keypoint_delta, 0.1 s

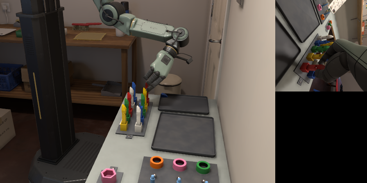R 52 524 1166, -56 82 11, -21 -2 -98, 9, tips 20 36 148, 21 74 150, 9 54 76, -14 52 68. Base. Camera 617, 0 42 91, 100 -1 0

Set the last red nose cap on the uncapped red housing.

R500500500500501505498501496t500498500i499502500m500500500r500500501
